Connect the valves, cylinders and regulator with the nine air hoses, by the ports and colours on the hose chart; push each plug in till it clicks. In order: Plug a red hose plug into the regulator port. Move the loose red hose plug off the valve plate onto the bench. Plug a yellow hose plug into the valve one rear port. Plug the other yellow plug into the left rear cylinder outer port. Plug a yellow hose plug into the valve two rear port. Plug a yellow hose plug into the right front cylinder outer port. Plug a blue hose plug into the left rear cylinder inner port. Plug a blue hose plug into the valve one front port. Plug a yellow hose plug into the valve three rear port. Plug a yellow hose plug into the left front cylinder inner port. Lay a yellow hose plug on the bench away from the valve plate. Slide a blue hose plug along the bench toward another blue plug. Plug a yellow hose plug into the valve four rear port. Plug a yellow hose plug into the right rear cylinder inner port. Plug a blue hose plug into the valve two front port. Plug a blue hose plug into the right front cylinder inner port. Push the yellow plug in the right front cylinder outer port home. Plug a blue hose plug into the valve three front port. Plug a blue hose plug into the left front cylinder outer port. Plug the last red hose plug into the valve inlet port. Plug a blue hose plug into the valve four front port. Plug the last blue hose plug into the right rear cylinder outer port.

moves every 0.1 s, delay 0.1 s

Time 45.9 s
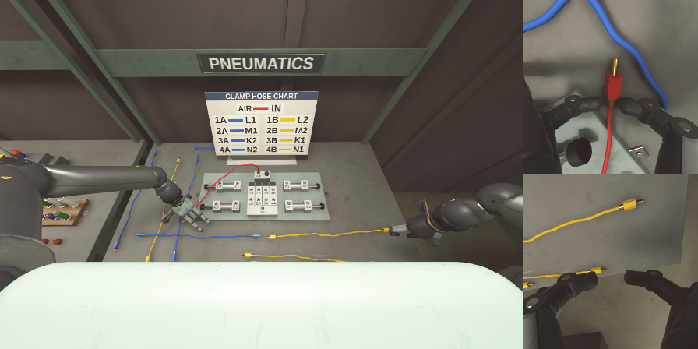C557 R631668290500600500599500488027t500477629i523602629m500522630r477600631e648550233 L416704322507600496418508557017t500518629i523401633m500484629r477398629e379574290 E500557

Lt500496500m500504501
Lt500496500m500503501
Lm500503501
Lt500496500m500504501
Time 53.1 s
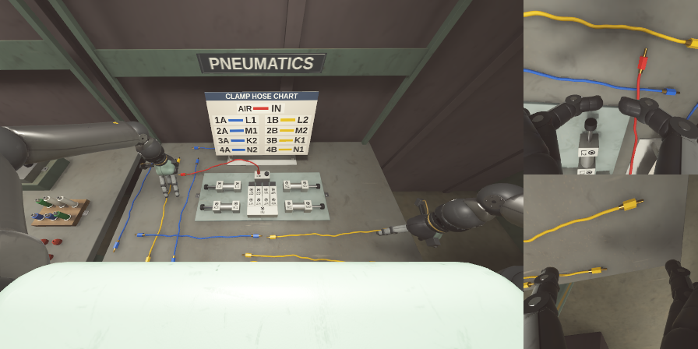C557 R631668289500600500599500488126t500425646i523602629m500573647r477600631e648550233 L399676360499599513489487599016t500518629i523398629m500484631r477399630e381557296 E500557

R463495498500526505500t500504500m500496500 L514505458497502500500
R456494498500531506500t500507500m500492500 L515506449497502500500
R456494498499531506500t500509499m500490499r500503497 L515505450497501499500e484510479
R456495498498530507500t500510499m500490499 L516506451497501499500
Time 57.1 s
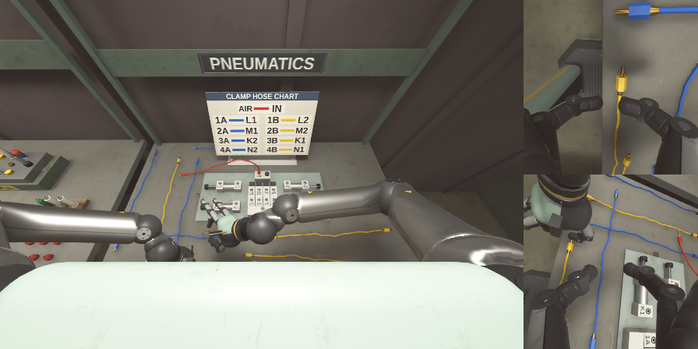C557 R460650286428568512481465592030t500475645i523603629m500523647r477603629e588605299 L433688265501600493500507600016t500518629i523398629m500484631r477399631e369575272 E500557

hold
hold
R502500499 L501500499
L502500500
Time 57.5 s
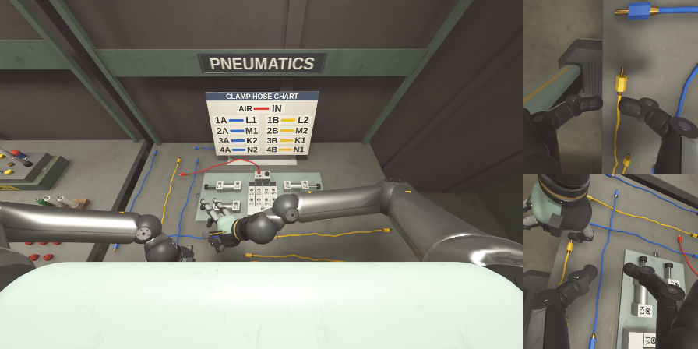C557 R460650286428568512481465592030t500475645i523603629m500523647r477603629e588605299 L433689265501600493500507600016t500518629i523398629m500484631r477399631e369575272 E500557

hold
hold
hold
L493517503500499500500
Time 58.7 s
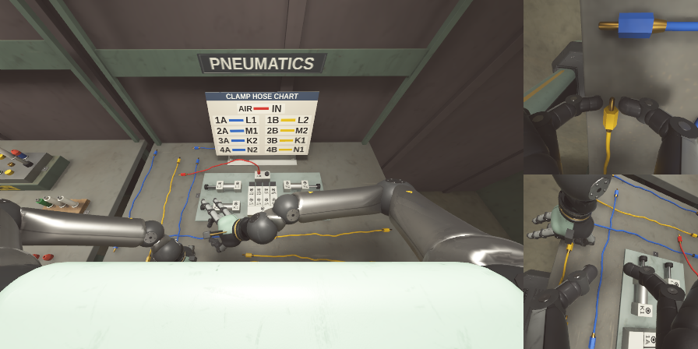C557 R460650286428568512481465592030t500475645i523603629m500523647r477603629e588605299 L429704268501600493497507600016t500518629i523398629m500484631r477399631e371581272 E500557

hold
hold
L502499499
hold
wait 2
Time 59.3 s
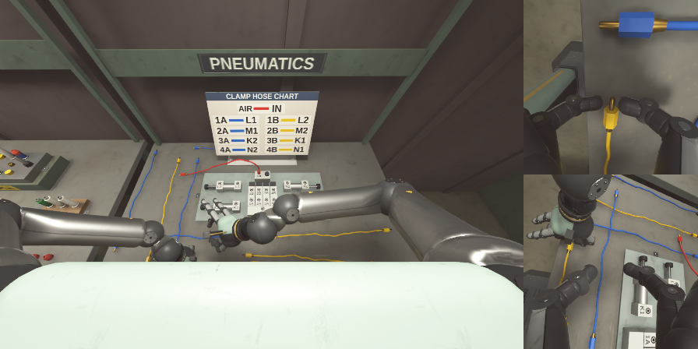C557 R460650286428568512481465592030t500475645i523603629m500523647r477603629e588605299 L429704268501600493497507600016t500518629i523398629m500484631r477399631e371581272 E500557

Lt500497500m500504500
Lt500495500m500505500
Lm500505500
Lt500496500m500505500
Lt500496500m500505500
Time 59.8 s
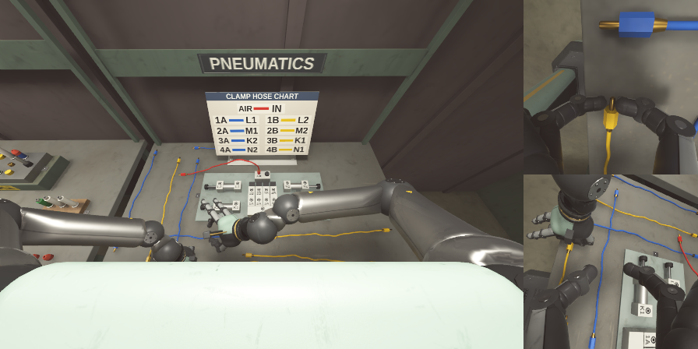C557 R460650286428568512481465592030t500475645i523603629m500523647r477603629e588605299 L429704268501600493497507600007t500514629i523398629m500489631r477399631e371581272 E500557

Lm500505500
Lt500496500m500505500
Lt500494496i500502502m500511493r500500499
Lt500488490i500504503m500521483r500503502
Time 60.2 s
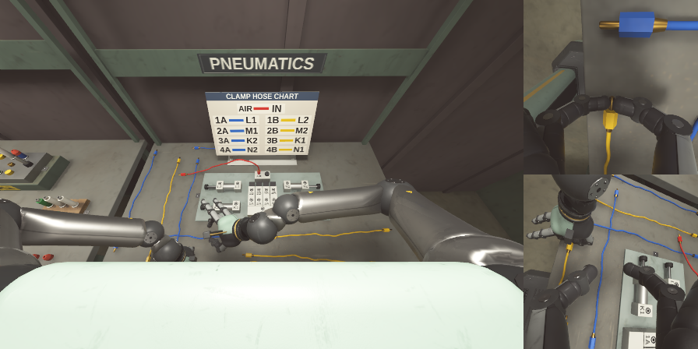C557 R460650286428568512481465592030t500475645i523603629m500523647r477603629e588605299 L429704268501600493497507600001t500511630i523398629m500492632r477399631e371581272 E500557

Lt500483485i500506505m500528474r500506505
L501494499t500484487i500506505m500525478r500506504
L501484500t500483487i500506505m500527477r500504503
R497501499 L502477503500500499500t500483488i500507505r500503502
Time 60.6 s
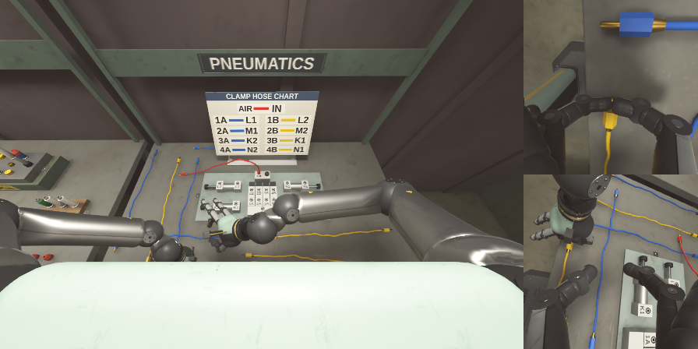C557 R460650286428568512481465592030t500475645i523603629m500523647r477603629e588605299 L429702268501600493497507600000t500509628i523404634m500494630r477408638e371581271 E500557

R489503501 L503475507501500496500i500507504
R483505502 L504473514501499492500i500507504
R480505502 L506470524502499488500i500507504r500499499
R481505502 L507468529502500485500
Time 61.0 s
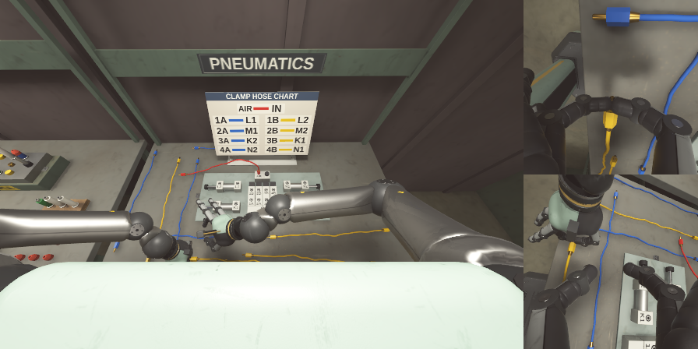C557 R454652287428568511481465592030t500475645i523603629m500523647r477603629e583606299 L430691273510599494497506600000t500509628i523412639m500494630r477413641e366573267 E500557

R482505502 L509468531502500483500t500483487i500506503
R482505502e481502504 L509468532503500482500i500505503r500497498
R482505503e480501504 L509469533503500482500
R486503502e485501502 L507476525502500487500i500504502
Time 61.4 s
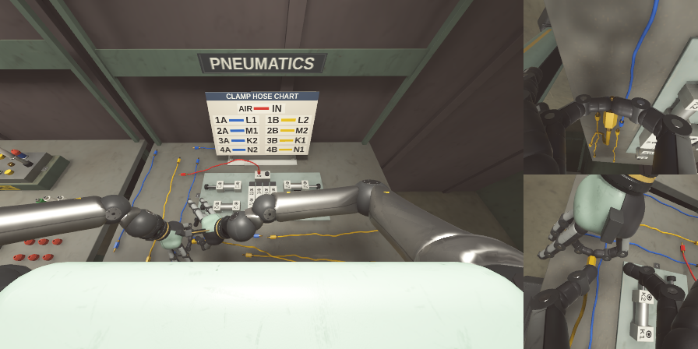C557 R446654288428568512481465592030t500475645i523603629m500523647r477603629e575608300 L434676288534594499499502600000t500509628i523418643m500494630r477415643e361563257 E500557

L504488511501499494500
R500499499
L502499499
hold
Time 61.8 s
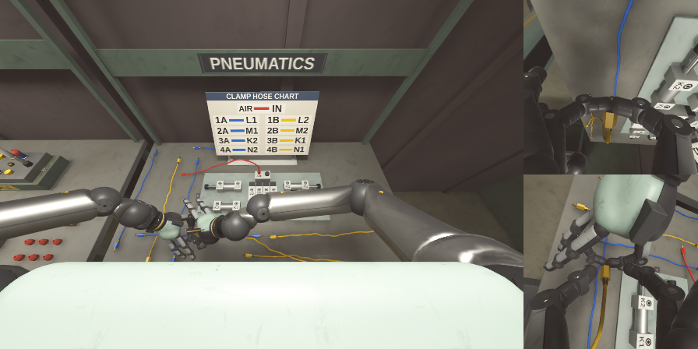C557 R443655289428568512481465592030t500475645i523603629m500523647r477603629e572608300 L436672293542591500498500600000t500509628i523421644m500494630r477415642e360561254 E500557

hold
hold
L500500499
hold
L501500499
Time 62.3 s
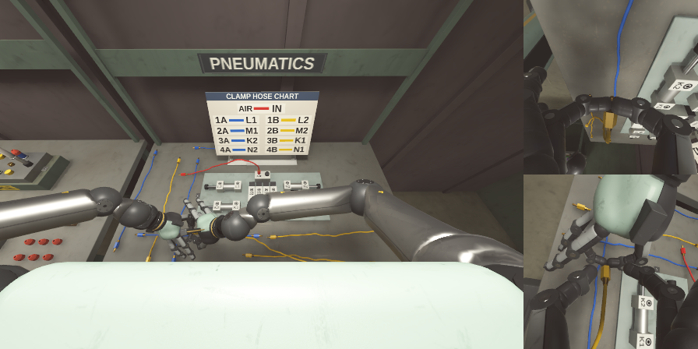C557 R443655289428568512481465592030t500475645i523603629m500523647r477603629e572608300 L435672293542591501498500600000t500509628i523421644m500494630r477415642e360561254 E500557

hold
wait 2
R500508500504498501500
R500517501508497501500
R500521502510496502500
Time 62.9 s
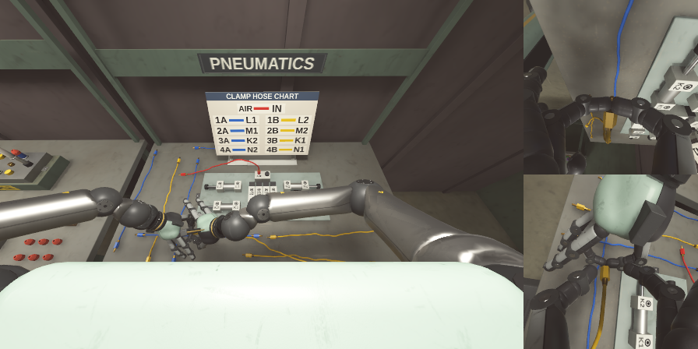C557 R443656289427568512480463591030t500475645i523603629m500523647r477603629e572609300 L435672293542591501498500600000t500509628i523421644m500494630r477415642e360561254 E500557

R500520502511496502500e501502498
R500521502511496502500e499501499
R500519502510497501500
R501511500506498501500
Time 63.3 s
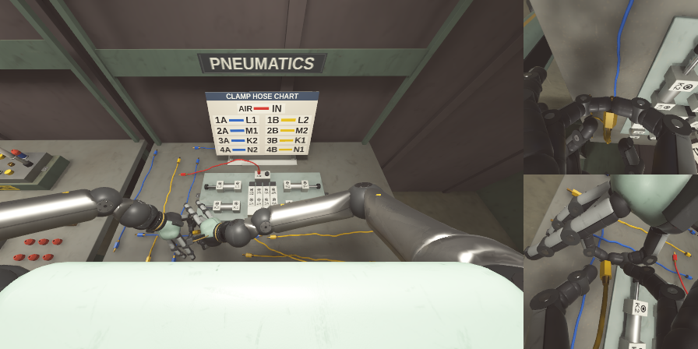C557 R442666291425564518476449582030t500475645i523603629m500523647r477603629e573610299 L435672293542591501498500600000t500509628i523421644m500494630r477414642e360561255 E500557

R501502499
hold
hold
hold
Rt500502500m500498500
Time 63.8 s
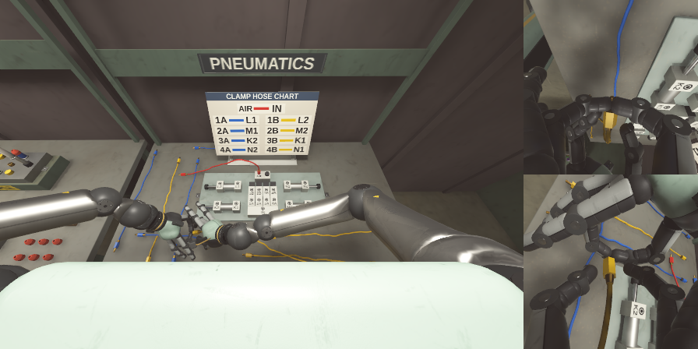C557 R442669291424562520475444579030t500475645i523603629m500523647r477603629e572611298 L435672293542591501498500600000t500509628i523421644m500494630r477414642e360561255 E500557

Rt500505500m500494500
Rt500509500m500491500
Rt500511500m500495500
Rt500505500m500494500
Rm500495500
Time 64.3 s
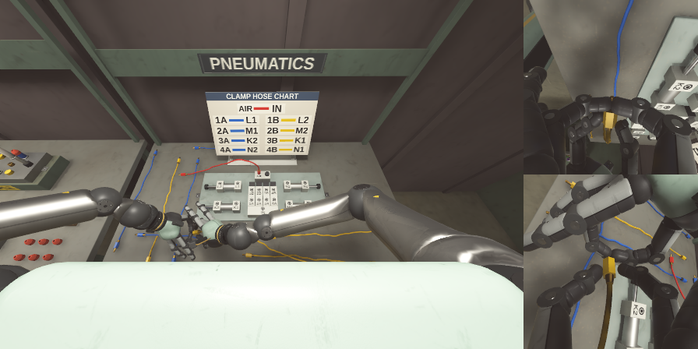C557 R442669291424562520475444579015t500483645i523603629m500516647r477603629e573611298 L435672293542591501498500600000t500509628i523421644m500494630r477414642e360561255 E500557

Rt500507497i500497502m500488495r500498502
Rt500517492i500495505m500475487r500495504
Rt500524487i500494505m500467479r500494505
Rt500524487i500494505r500494505 L501499499
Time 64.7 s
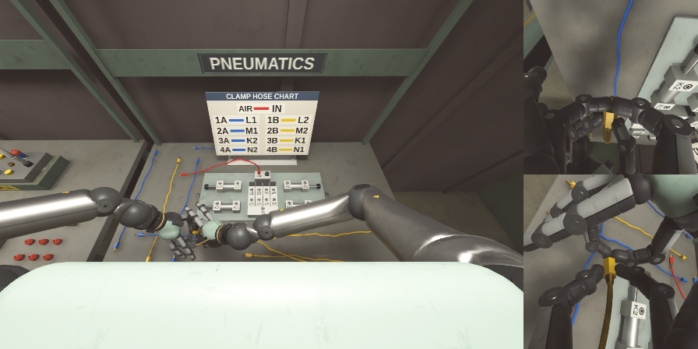C557 R442669291424562520475444579009t500484644i523600631m500511646r477599632e572611298 L435672293542591501498500600000t500509628i523421644m500494630r477414642e360561255 E500557

Rt500525486i500494505m500465477r500494505
Rt500527485i500494505m500463474r500494505
Rt500528484i500493505m500461472r500493505
Ri500495503
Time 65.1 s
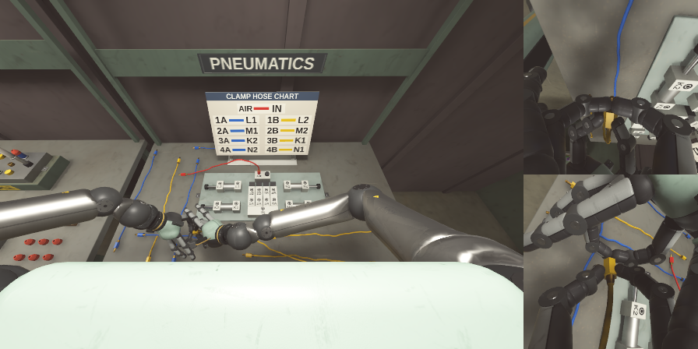C557 R442669291424562520475444579008t500485644i523593637m500511645r477593637e572611298 L436672293542591501498500600000t500509628i523421644m500494630r477414642e360561255 E500557

Ri500497502m500460471
R502499499i500496502r500498501
Ri500495503r500497501
hold
Ri500496502r500496502
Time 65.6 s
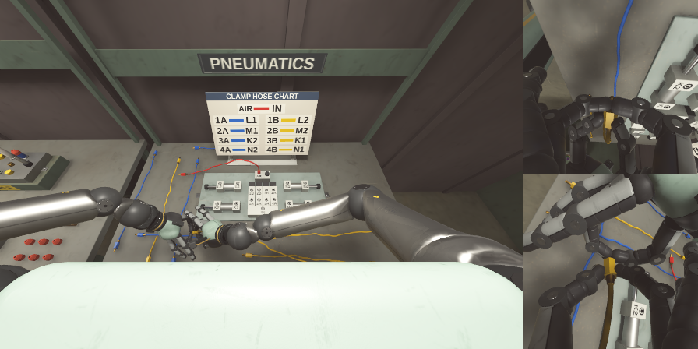C557 R442669291424562520475444579008t500485644i523585642m500511645r477586641e572611298 L436672293542591501498500600000t500509628i523421644m500494630r477414642e360561255 E500557

Rr500494503
hold
Ri500498501r500495502 Lt500491494m500516489r500499499
Lt500500499m500501500r500499500
Lt500501500m500500501
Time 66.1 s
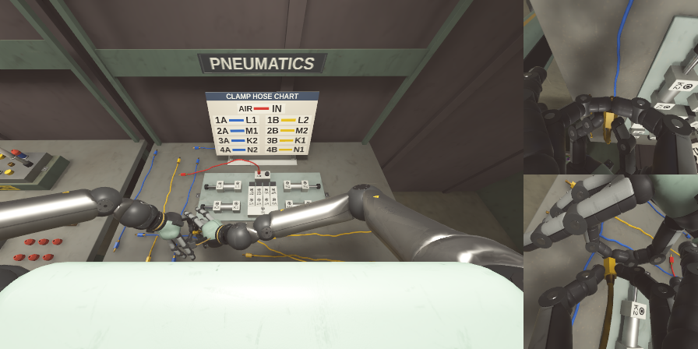C557 R442669291424562520475444579008t500485644i523582644m500511645r477580644e572611298 L436672293542591501498500600000t500509628i523421644m500494630r477414642e360561255 E500557

Lm500499500
Lt500501500
Lt500501500i500498499m500498500
Lt500506500i500497499m500494500
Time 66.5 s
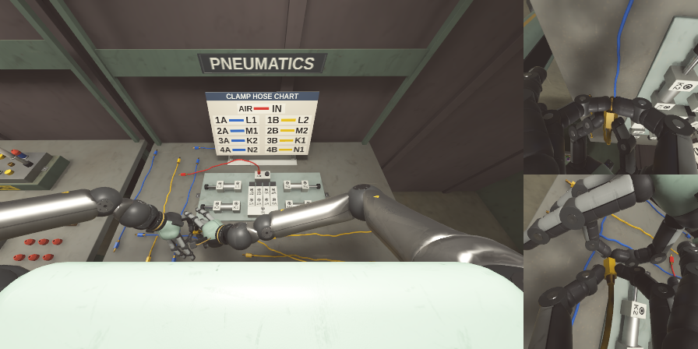C557 R442669291424562520475444579008t500486644i523581644m500511645r477578645e573611298 L435672293542591501498500600000t500511628i523421644m500493631r477414642e360561255 E500557

Lt500509501i500488494m500490500r500491494
Lt500507501i500486492m500492500r500489492
Lt500503500i500487491m500496500r500488491
Li500488491r500492493
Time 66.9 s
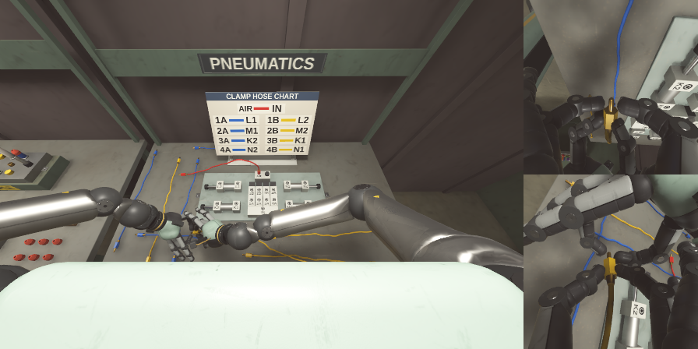C557 R442669291424562520475444579008t500486644i523581644m500511645r477578645e573611298 L435672293542591501498500600015t500517629i523412640m500485630r477406637e360561255 E500557

Rt500529483i500498500r500499501 Lt500499500i500491493m500501500r500493494
Lr500496496
Li500496497r500496496
Ri500499501m500459470 L497500499r500496496
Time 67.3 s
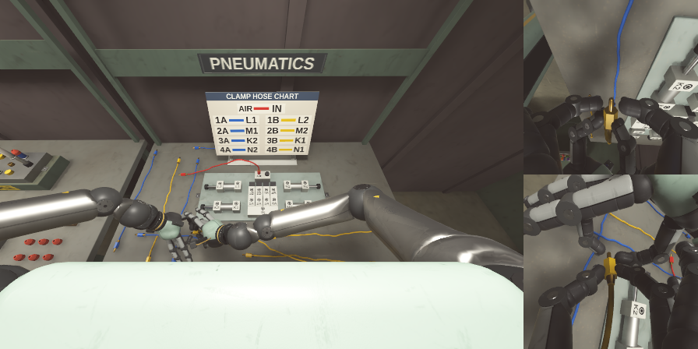C557 R442669291424562520475444579007t500486643i523579644m500511645r477578645e573611298 L435672293542591501498500600016t500518628i523400631m500484630r477401632e360561255 E500557

L489500498500500501500r500496496
R504498499501500499500 L481500497500500503500
R509497499503499498500 L477499495500501507500
R517498499507495494500 L472496492500501512500
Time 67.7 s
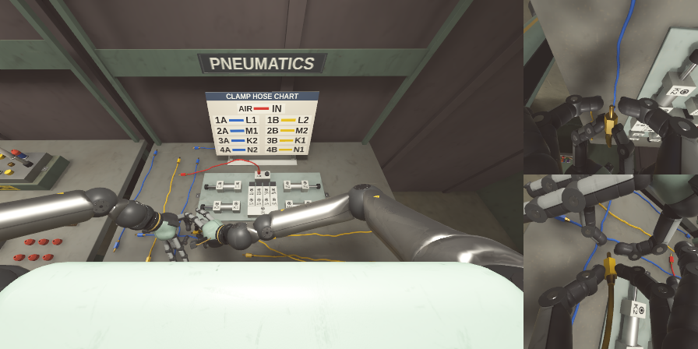C557 R443669291425563520475444579007t500486643i523578645m500511645r477578645e573611298 L430673292540591501498500600015t500517629i523397629m500485630r477401633e359560252 E500557

R526501499514490487500e505483515 L464494489500500518500r500496496
R530503499518486482500e501478519 L460493486500500522500
R530504498519484480500e497479518 L458492486500500524500
R530504498518483480500e494480516 L467493490500500519500r500496496
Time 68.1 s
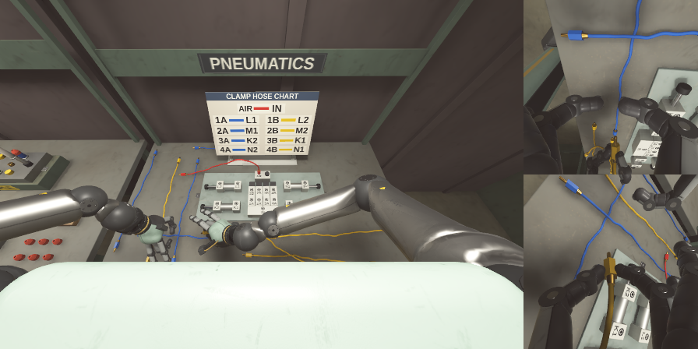C557 R453669291433571523455437563007t500486643i523578645m500511645r477578645e575604303 L415671288517598500498500600015t500517629i523397629m500485630r477402633e358557247 E500557

R529505499517482479500e492483514 L485496494500500510500
R530505499516481478500e488486512 L497499498
R530505499514480478500e485490509
R531505499513479478500e482492507 Lr500496496
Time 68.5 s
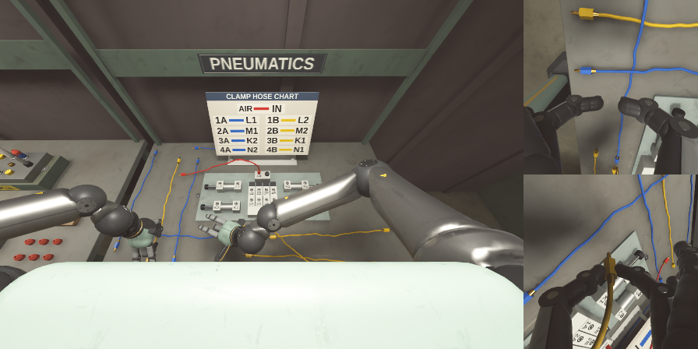C557 R466672291449582527424443530007t500486643i523578645m500511645r477578645e573597309 L406670285500600500498500600015t500517629i523397629m500485630r477402633e358557247 E500557

R530506499512480478500e478494506
R530505499511479477500e473493506
R530505499509478477500e470490506 Lr500494494
R529505505507479478500e468475513
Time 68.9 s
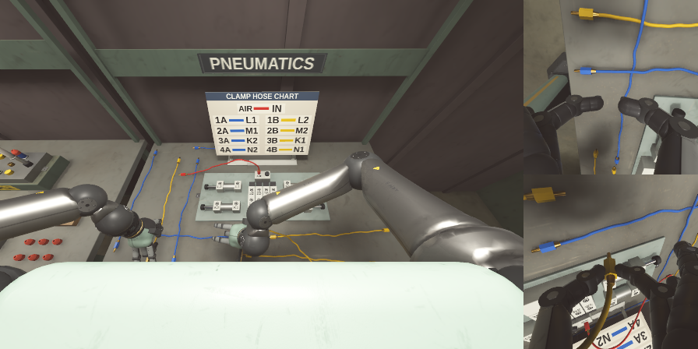C557 R479674291467590529406468493007t500486643i523578645m500511645r477578645e565593312 L406670285500600499498501600015t500517629i523397629m500485630r477402633e358557247 E500557

R526505514505481479500t500530483m500458469e468462517 Lr500496496
R520503526504486484500e481463515 Lr500496496
R511501536502493492500 L501499499
R506500542e520488505 Lr500496496
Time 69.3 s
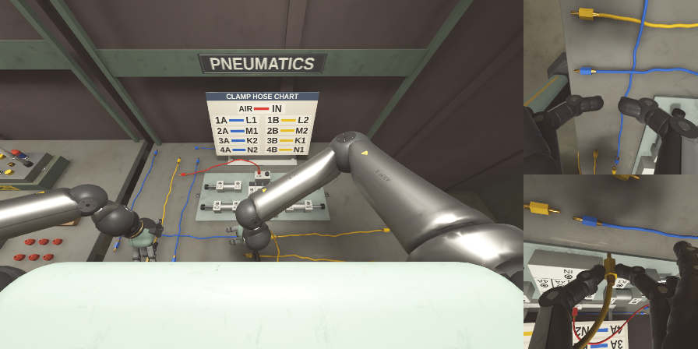C557 R489676297484594531407496465007t500486643i523578645m500511645r477578645e555580318 L406670285500600499498501600015t500517629i523397629m500485630r477402633e358557247 E500557

R503499544e522492503
R502499544e516491502
R501498542
R501498544 Lr500496496
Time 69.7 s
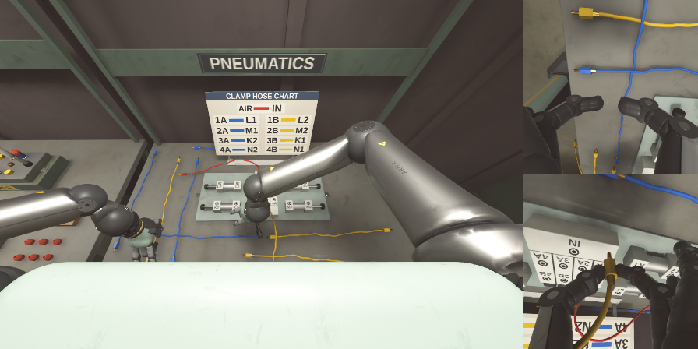C557 R490676316486594531407498463007t500486643i523578645m500511645r477578645e563575320 L406669285500600499498501600015t500517629i523397629m500485630r477402633e358557247 E500557

R501498544
R501499542
R501501540e498493502
R499504534 Lr500496496
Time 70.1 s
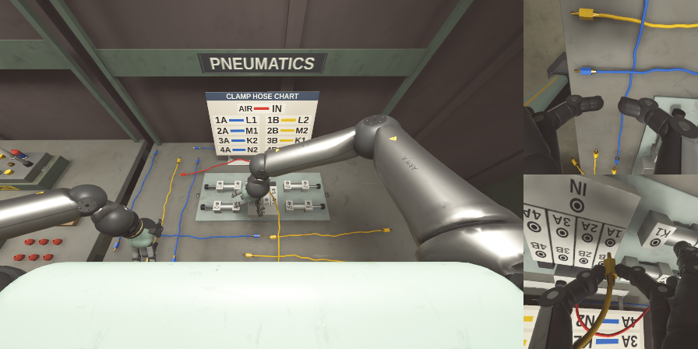C557 R490676336486594531407499463007t500486643i523578645m500511645r477578645e567572321 L406670285500600499498501600015t500517629i523397629m500485630r477402633e358557247 E500557

R496506526500500500500
R496506516
R498502505
R501500500 Lr500496496
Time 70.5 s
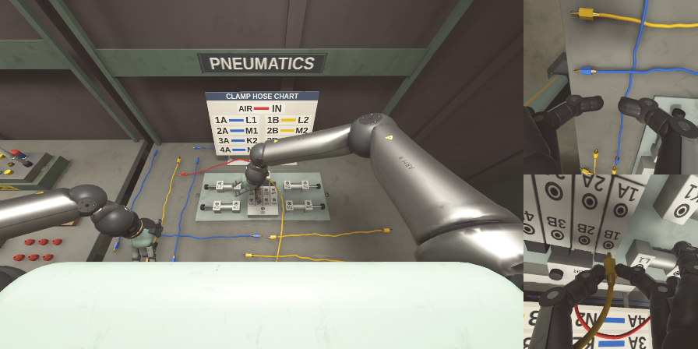C557 R489679348486594531407499463007t500486643i523578645m500511645r477578645e564572321 L406669285500600499498501600015t500517629i523397629m500485630r477402634e358557247 E500557

hold
hold
hold
hold
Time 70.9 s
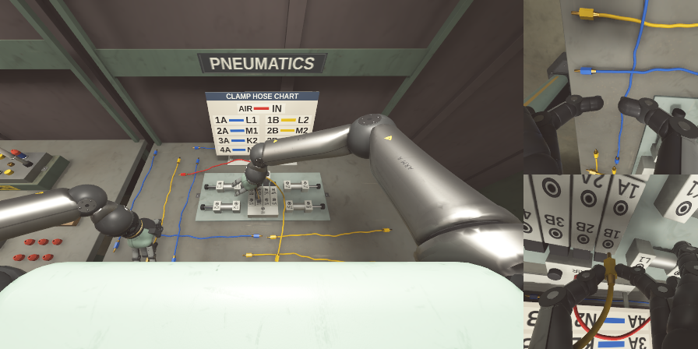C557 R489679348486594531407499463007t500486643i523578645m500511645r477578645e564572321 L406669285500600499498501600015t500517629i523397629m500485630r477403634e358557247 E500557

Lr500496496
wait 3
Lr500496497
hold
hold
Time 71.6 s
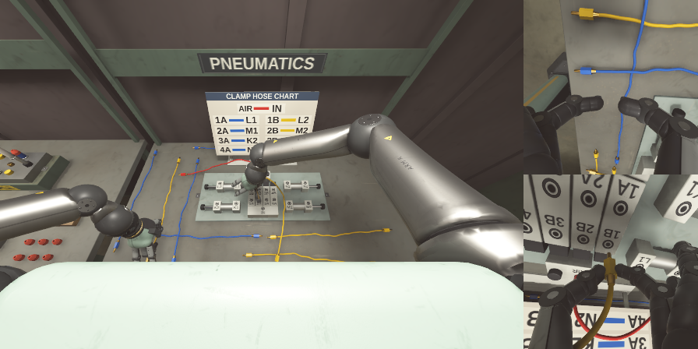C557 R489679348486594531407499463007t500486643i523578645m500511645r477578645e564572321 L406669285500600499498501600015t500517629i523397629m500485630r477402633e358557247 E500557

Lr500496496
hold
Lr500496497
Lr500498498
R502503498499500501500 Lr500496497
R503508498498500502500 Lr500498498
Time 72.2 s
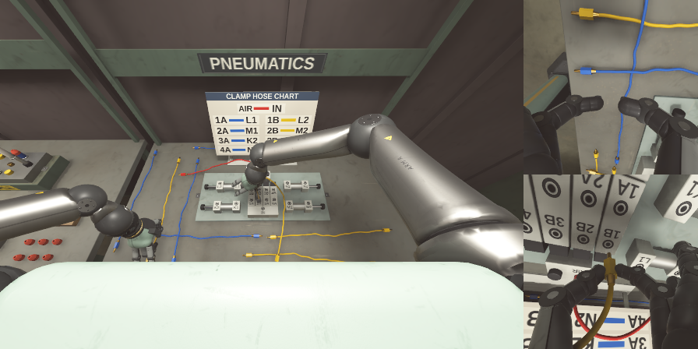C557 R489679348486594531407499463007t500486643i523578645m500511645r477578645e564572321 L406669285500600499498501600015t500517629i523397629m500485630r477399631e358557247 E500557

R503509498 Lr500499499
R501506499499500501500
R500504499 Lr500498498
R500503499
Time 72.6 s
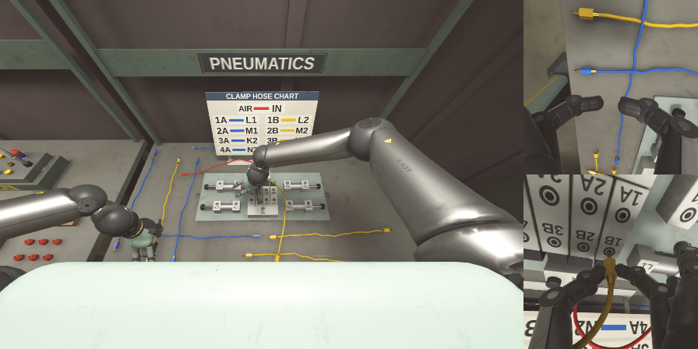C557 R489683348485595529407496463007t500486643i523578645m500511645r477578645e565574320 L406669285500600499498501600015t500517629i523397629m500485630r477399631e358557247 E500557

R501504499
R501504499
R501503499
hold
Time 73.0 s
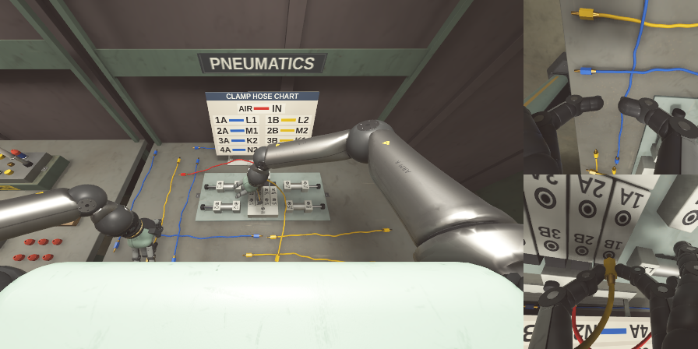C557 R489685348484595529407496463007t500486643i523578645m500511645r477578645e564575320 L406669285500600499498501600015t500517629i523397629m500485630r477399631e358557247 E500557

hold
hold
hold
R501504498
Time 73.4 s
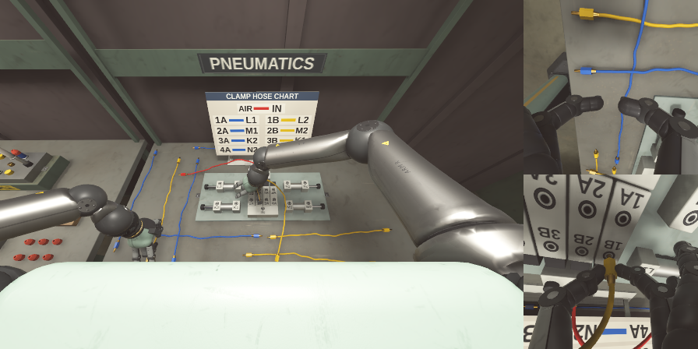C557 R489685348484594529407496463007t500486643i523578645m500511645r477578645e564576320 L406670285500600499498501600015t500517629i523397629m500485630r477399631e358557247 E500557

R502508498
R502510497
R502509497
R502512497
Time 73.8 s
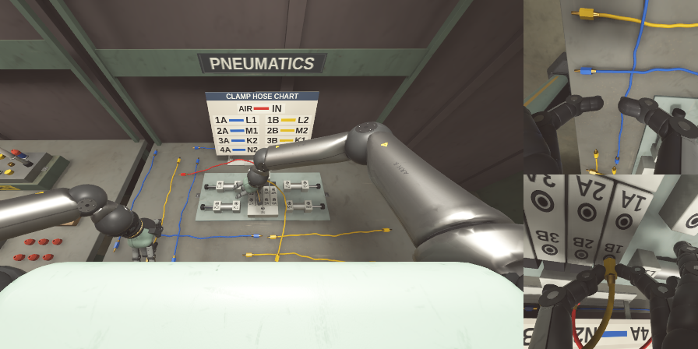C557 R489686348484594529407496463007t500486643i523578645m500511645r477578645e564577320 L406669285500600499498501600015t500517629i523397629m500485630r477399631e358557247 E500557

R502514497
hold
hold
hold
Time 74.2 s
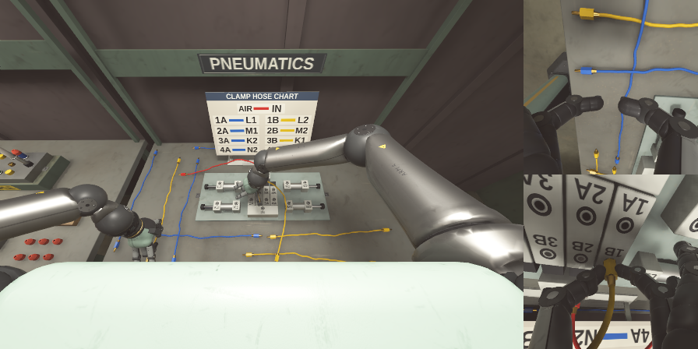C557 R489688348484594530407496463007t500486643i523578645m500511645r477578645e564578320 L406670285500600499498501600015t500517629i523397629m500485630r477399631e358557248 E500557

hold
R502506497t500528484m500459470r500501499
R501503498t500519490i500507496m500470482r500508496
R501503498t500502498i500514492m500493496r500515491
R501502498t500490501i500519488m500510501r500518489
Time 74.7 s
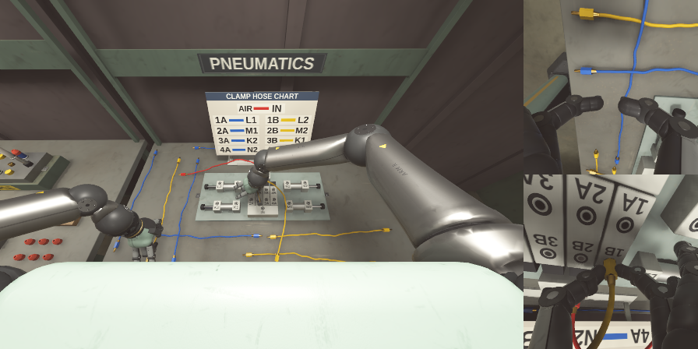C557 R489688348484594529407496463008t500486643i523581644m500512645r477582643e564578319 L406670285500600499498501600015t500517629i523397629m500485630r477399631e358557247 E500557

R502497498t500489502i500516489m500512502r500516489e499496501
R502490497t500489502i500512491m500513502r500512491e500491503
R503482493t500494501i500507494m500507501
R505481487t500496501m500502500
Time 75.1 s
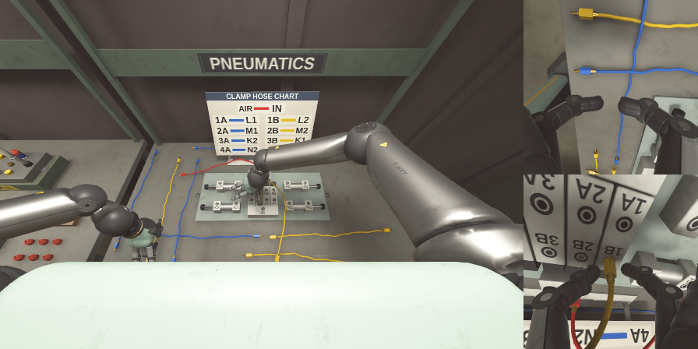C557 R489686347484594529407496463027t500477644i523599632m500522646r477599632e564576320 L406669285500600499498501600015t500517629i523397629m500485630r477399631e358557247 E500557

R506483480m500499500
R505487472
R503492464t500501500
R501497459e498503499
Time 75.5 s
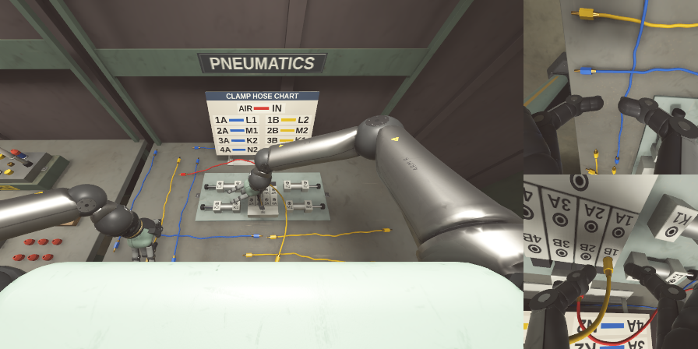C557 R491679339484594529407496463032t500473645i523602629m500524647r477602630e568573320 L406669285500600499498501600015t500517629i523397629m500485630r477399631e358557247 E500557

R500500456
R499500455
R500500455t500501500
R500500456
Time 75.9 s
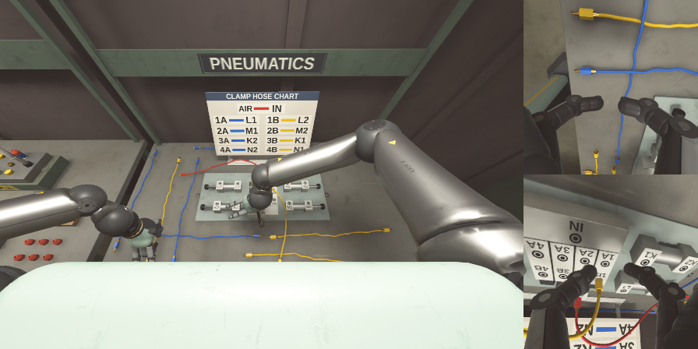C557 R491679321484595529407495463031t500474645i523602629m500523647r477602629e568576320 L406670285500600499498501600015t500517629i523397629m500485630r477399631e358557247 E500557

R500501455e483511497
R500500455
R500500455
R500500459
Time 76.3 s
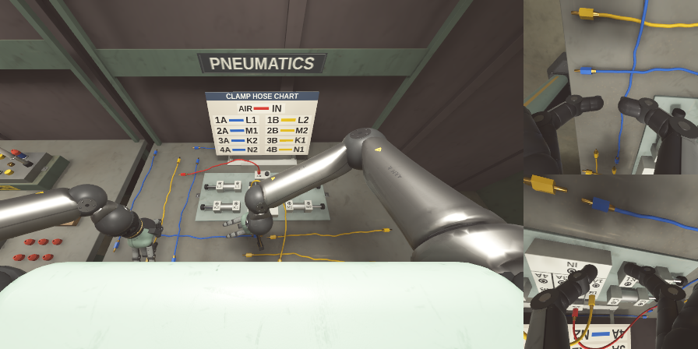C557 R491678302484595528407495463030t500475645i523602629m500523647r477602629e561581318 L406669285500600499498501600015t500517629i523397629m500485630r477399631e358557247 E500557

R501500474
hold
hold
hold
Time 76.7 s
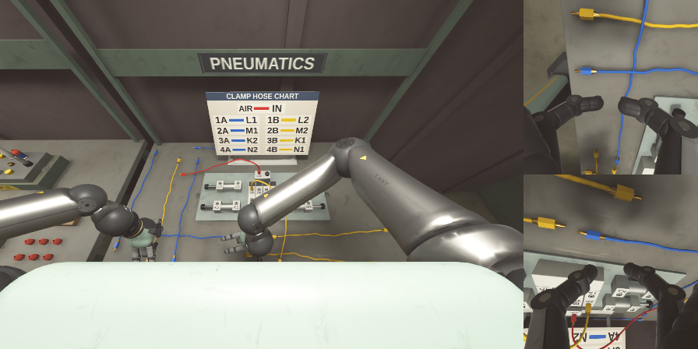C557 R491678291484595528407495463030t500475645i523602629m500523647r477602629e556585316 L406669285500600499498501600015t500517629i523397629m500485630r477399631e358557247 E500557

hold
hold
R500500498
R500500498
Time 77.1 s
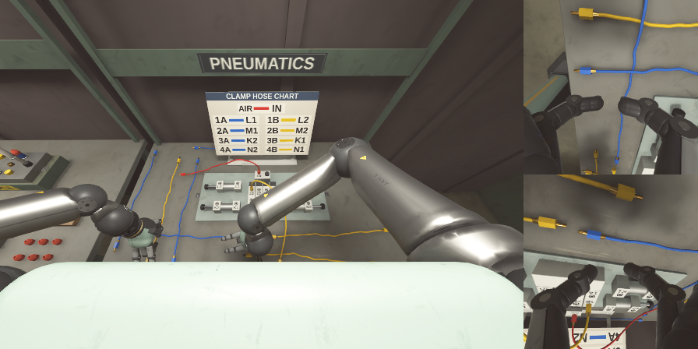C557 R491678291484595528407495463030t500475645i523602629m500523647r477602629e556585316 L406669285500600499498501600015t500517629i523397629m500485630r477399631e358557247 E500557

hold
hold
Rt500498501m500502501
Rt500486504m500515504
Rt500471505m500533504
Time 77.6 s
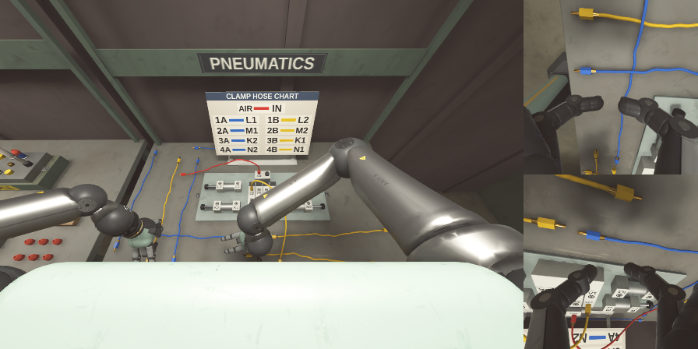C557 R491679291484595528407495463033t500474646i523602629m500524647r477602629e556585316 L406669285500600499498501600015t500517629i523397629m500485630r477399631e358557247 E500557

Rt500458500m500543499
Rt500461496m500536496
hold
Rt500486496
